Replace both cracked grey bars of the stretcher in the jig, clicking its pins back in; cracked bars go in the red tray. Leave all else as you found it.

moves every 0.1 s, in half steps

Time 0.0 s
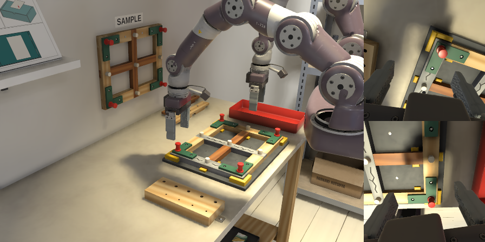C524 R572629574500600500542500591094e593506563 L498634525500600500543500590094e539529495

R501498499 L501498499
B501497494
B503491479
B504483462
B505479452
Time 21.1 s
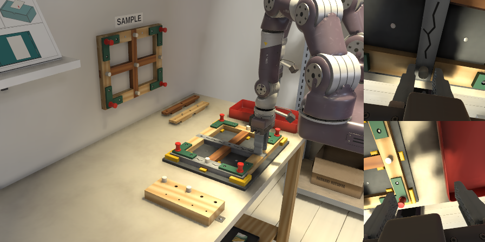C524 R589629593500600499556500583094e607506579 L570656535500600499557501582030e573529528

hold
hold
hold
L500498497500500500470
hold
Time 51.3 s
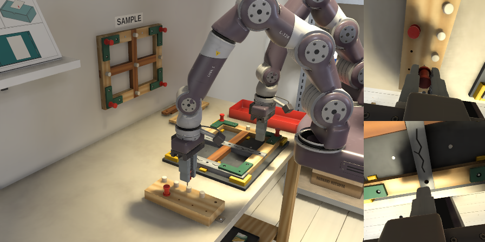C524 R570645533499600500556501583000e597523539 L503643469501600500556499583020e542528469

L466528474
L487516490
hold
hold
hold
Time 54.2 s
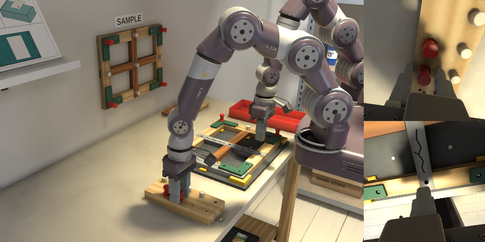C524 R569645533499600500556501583000e597523539 L499655465500600500557500582037e534537467

L506446503
L515448513500500500505
L531454532
L550470549
L566490564
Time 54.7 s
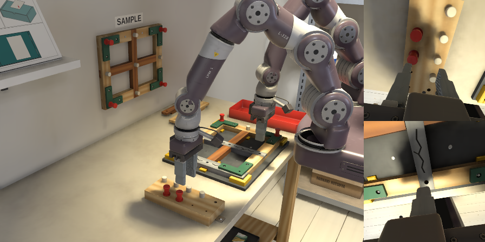C524 R570645533499600500556501583000e597523539 L504644470499600499557501582042e543527471

L573504572
L575510575
L575512575
L575510575
L577510573
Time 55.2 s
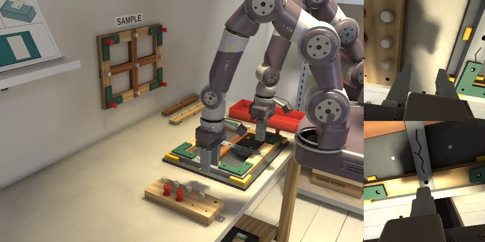C524 R569645533499600500556501583000e597523539 L524646490499600499557501582042e551524483

L577510573
L570510569
L559508557
L539506537
R503500500 L520502517
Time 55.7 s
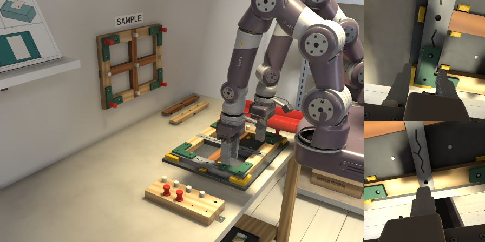C524 R570645534499600500556501583000e597523539 L539648505499600499557501582042e557525494

L507500504
hold
hold
L503516503
L503534503500502500500
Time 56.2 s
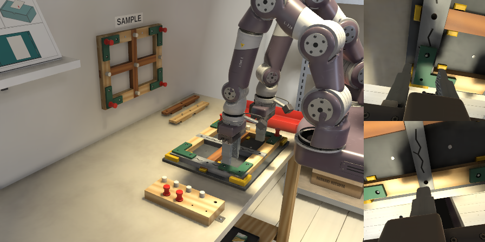C524 R570645534499600500556501583000e596523539 L540649506500600500557500582042e557526495

L501542501
L503536500
L503522500501502501500
hold
R503498500
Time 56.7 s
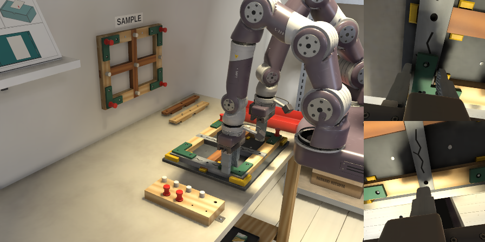C524 R570645534499600500556501583000e597523539 L540657506500600500558500581042e552532498

L503498500500500500460
L501498501
hold
hold
hold
hold
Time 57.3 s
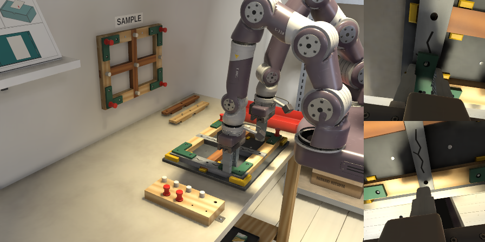C524 R570645534499600500556501583000e597523539 L540657506500600500558500581029e552532498

L501476499
L499454496
L488442481
L475446460500498500500
L458466434
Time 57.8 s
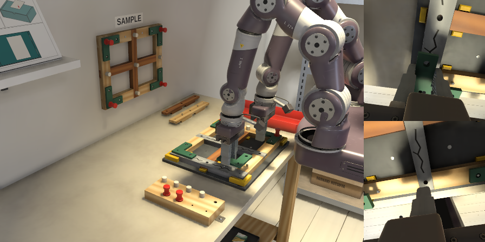C524 R570645534499600500556501583000e597523539 L537647502500600501558499581029e557524491

L444488417
L436498406
L436500403
L438500402
L439502403497498500500
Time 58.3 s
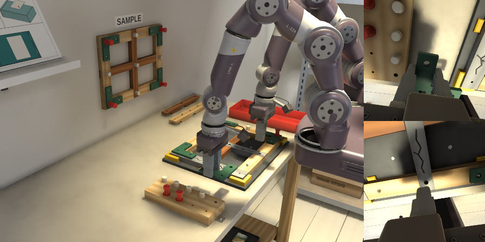C524 R570645534499600500556501583000e597523539 L521645479500600501558499582029e549525475

L439502406
L438500404
L438500404
L438502404
L438504404
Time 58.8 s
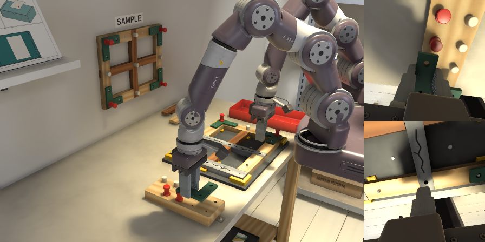C524 R570645534499600500556501583000e597523539 L504646454501600501557499582029e541530460

L440510410
L456530432
L474554459499498501500
L489566480
L497566494
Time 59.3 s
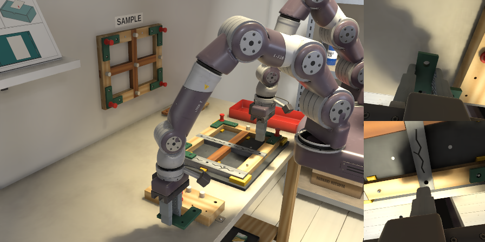C524 R570645534499600500556501583000e597523539 L494656439501600501556499583029e533542451

L503558500
L504544501499500501500
L503522500
L501506501
hold
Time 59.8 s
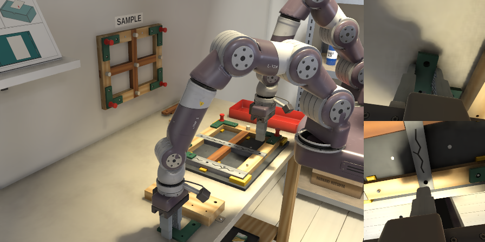C524 R570645534499600500556501583000e597523539 L494665439501600500556500583029e529549450

hold
L501504501500500500512
hold
hold
hold
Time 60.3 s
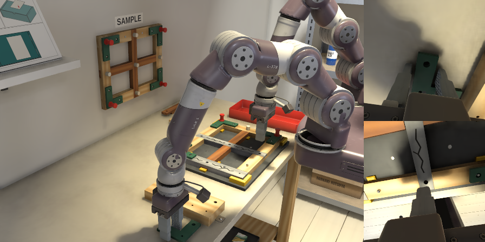C524 R570645534499600500556501583000e597523539 L494665439500600500556500583041e529549450

L501490501
L501470501
L501452501
L504444501
L506442511
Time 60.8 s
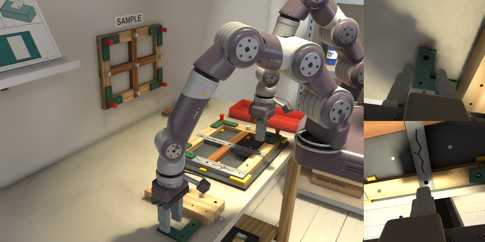C524 R570645534499600500556501583000e597523539 L494657439500600500556500583041e532543451

L505442528
L506452555
L512472584
L514490601
L516496608
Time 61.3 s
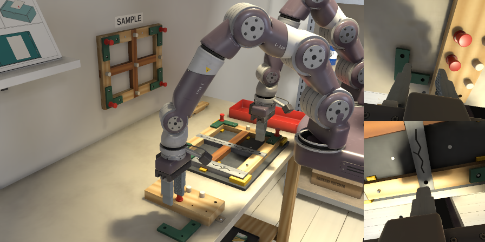C524 R570645534499600500556501583000e597523539 L496648456500600499556500583041e536535461

L516498608
L516498608
L514500606
L516500608
L516498611501500501500
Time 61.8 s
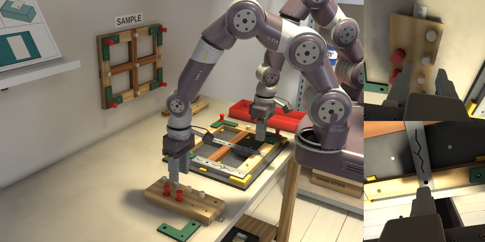C524 R570645534499600500556501583000e597523539 L499648484500600499556500583041e538533478

L514498609
L514498609
L514500609
L514500609
L513498610
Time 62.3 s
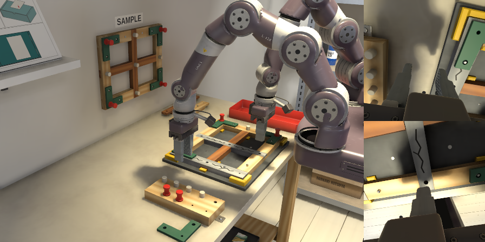C524 R570645534499600500556501583000e597523539 L502648512500600499556501583041e541535494

L513498599
L512500584
L508500557
L505498526
hold
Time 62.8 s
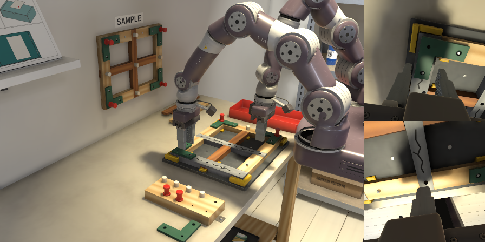C524 R570645534499600500556501583000e597523539 L505648530500600500556500583041e543539504

hold
hold
L500518500500504500500
L500536500500506500500
L500542500
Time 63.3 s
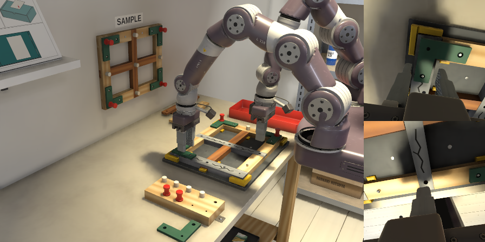C524 R570645534499600500556501583000e597523539 L505652530500600500558500581041e541541505

L500536500
L503522500
hold
hold
L503498500499500501460
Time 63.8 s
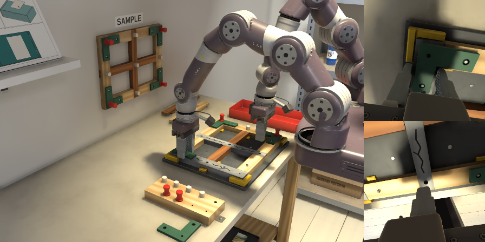C524 R570645534499600500556501583000e597523539 L504657530500600500558500581041e539545506

hold
hold
hold
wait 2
L501476499
L497454494
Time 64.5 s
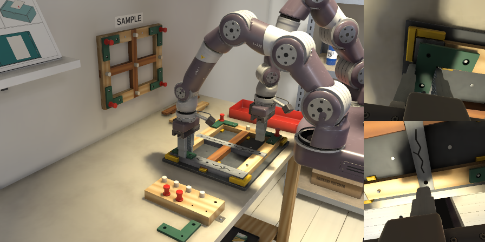C524 R570645534499600500556501583000e597523539 L504656530500600500558500581029e540544506

L486448477
L474460456
L458488434500498500500
L447514420
L443530413500498500500
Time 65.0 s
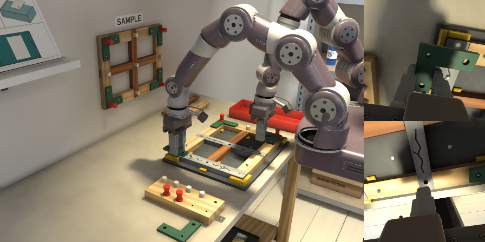C524 R570645534499600500556501583000e597523539 L496649517500600500558500582029e537540497

L447536417499498501500
L467548446499498501500
L488558479
L500556497
L503542500
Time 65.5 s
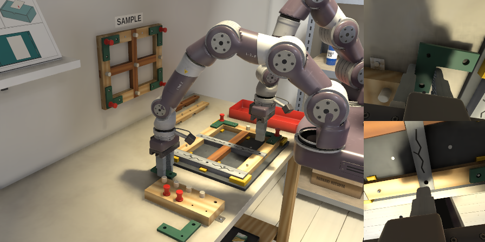C524 R570645534499600500556501583000e597523539 L488662505500600500557500582029e528551492

L503522500
hold
hold
hold
L503502500500500500512
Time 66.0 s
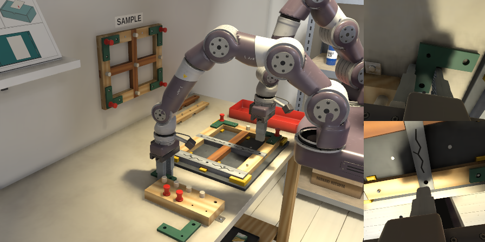C524 R570645534499600500556501583000e597523539 L488665505500600499557500582029e528553492

hold
hold
hold
R499500499500500500540 L501496501
R479504487500500500540 L501478501
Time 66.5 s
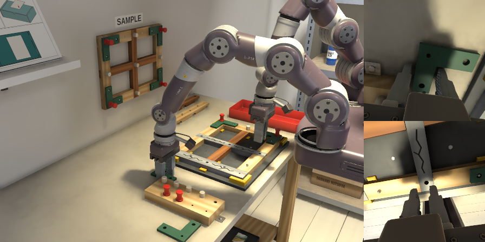C524 R569645533499600500556501583034e596523539 L488665505501600500557500582041e528553492

R458508474500500500538 L500454500
R440512461 L497434494
R427514454 L493424487
R421516451 L486426480
R417516449 L482436479500498500500
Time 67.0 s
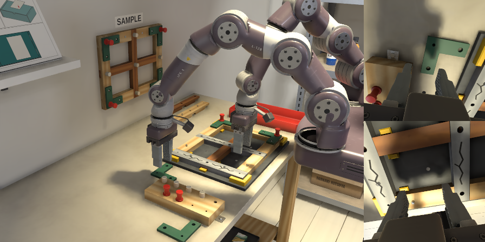C524 R551649522500600500556500583056e588532533 L485648502500600500557500582041e532542489

R417518449 L489460486
R421516454 L499484496500500500500
R433514460
R449510468
R473504484
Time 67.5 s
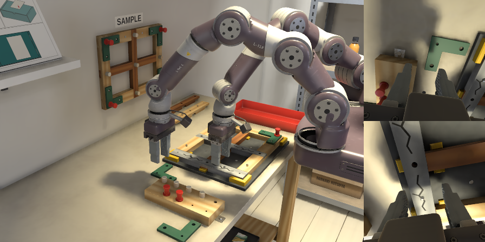C524 R533653512500600500556500583056e580545527 L484645501500600500556500583041e533540487

R492500494 L503498500
hold
hold
R503516500
R503536497
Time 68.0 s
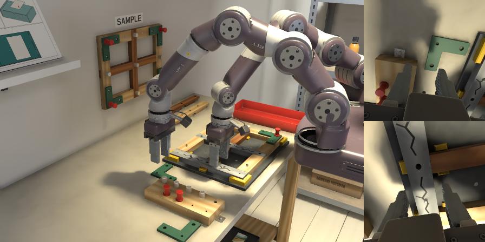C524 R533656511500600500556500583056e579547527 L484645501500600500556500583041e533540487

R501544496501500499500
R500536497
R503522500
hold
hold
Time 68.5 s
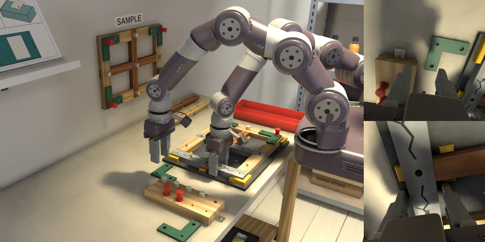C524 R533663511500600500556500583056e576553525 L484645501500600500556500583041e533540487

R501498501500500503460
R501498501499500501460
R503498500500500500460
R503498500500500500490
R503498500500500500490
R501498501500500500490
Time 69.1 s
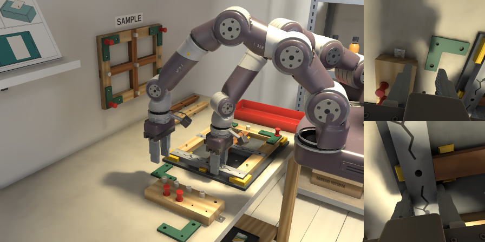C524 R533663511500600500556500583039e576552525 L484645501500600500556500583041e533540487

hold
R503498500
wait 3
R503476500
R504456501
R504442504
R511440511
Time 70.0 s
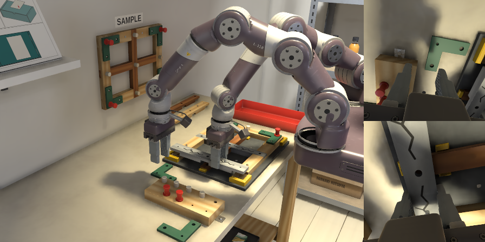C524 R533655511500600500556500583039e579547526 L484645501500600500556500583041e533540487

R522446531
R539456554
R551474576
R561488588
R565496593
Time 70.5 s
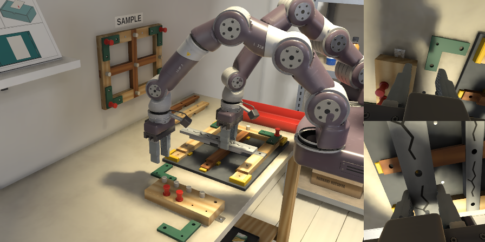C524 R543646526499600500556501583039e586534535 L484645501500600500556500583041e533540487

R565498593
R565498593501498499500
R565496593
R567496594
R567498594
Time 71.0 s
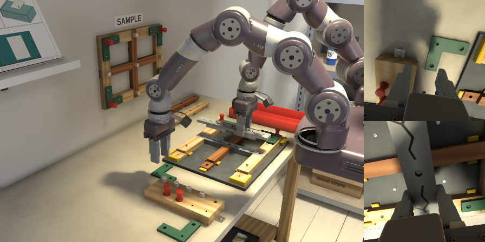C524 R559646550499600499556501583039e592526550 L484645501500600500556500583041e533540487

R564498594
R564498594
R564496594
R567496594503500500500
R567496594
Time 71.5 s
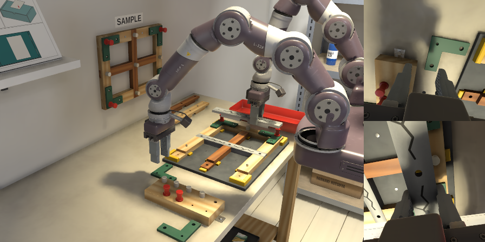C524 R575645574499600499555501583039e600523565 L484645501500600500556500583041e533540487

R567498594
R567498594
R567498594501498499500
R567496594
R565496593
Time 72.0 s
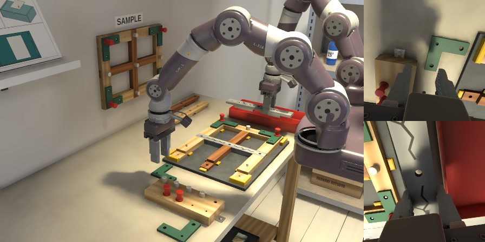C524 R591645598499600499555502584039e611522581 L484645501500600500556500583041e533540487

R564496594
R567498594
R564502591
R560510584
R542530560
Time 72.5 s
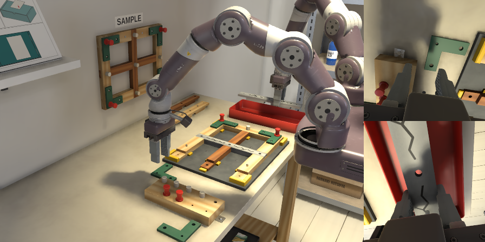C524 R607645621499600499555502584039e622525594 L484645501500600500556500583041e533540487

R525542534
R510532513
hold
hold
hold
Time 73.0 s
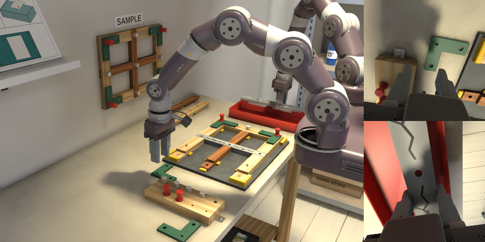C524 R609652626499600500555501584039e623530600 L484645501500600500556500583041e533540487

hold
hold
hold
hold
R502514493501498501500
R502532487
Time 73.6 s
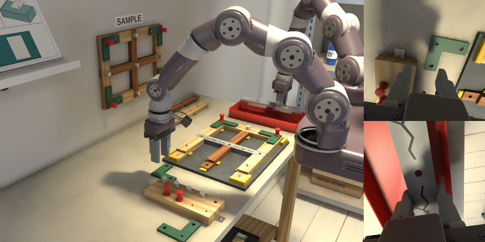C524 R610654625499600500554501584039e622531600 L484645501500600500556500583041e533540487

R502546490
R501550496
R500542500
R500530500
R501514499
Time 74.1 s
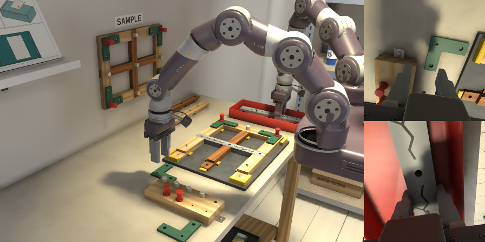C524 R609664625499600500554501584039e619540606 L484645501500600500556500583041e533540487

R501504499
hold
hold
R501504499501500501510
R501504499501500501508
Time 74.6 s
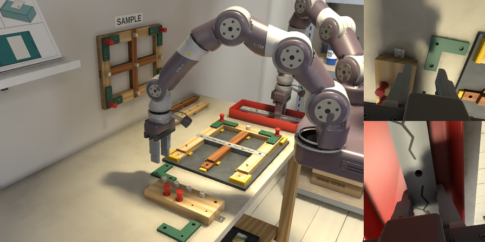C524 R610665624499600500554500584049e619540606 L484645501500600500556500583041e533540487

hold
hold
R501494499
R501474499
R499454496
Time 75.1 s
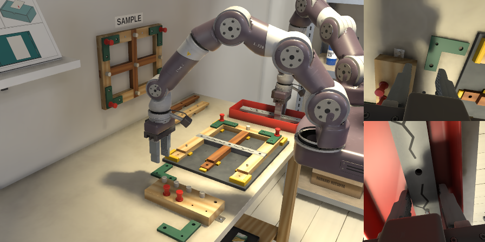C524 R610662624498600501554500584047e620539606 L484645501500600500556500583041e533540487

R488444479
R474446459
R456464434
R440484416499502499500
R435498407
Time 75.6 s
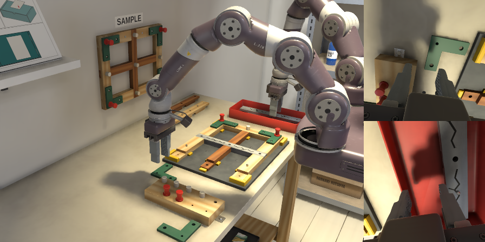C524 R599653610499600501555499584047e615529593 L484645501500600500556500583041e533540487

R432500404
R433500403
R435498404
R433498403
R432498402
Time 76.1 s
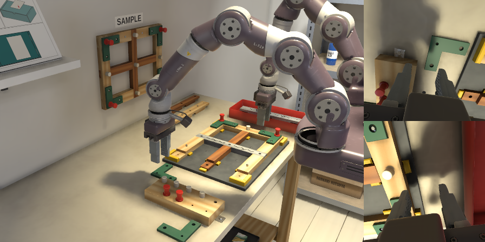C524 R582653585500600501555499584047e601528577 L484645501500600500556500583041e533540487

R432500402496502501500
R432500404
R433500406
R432498404
R433498403
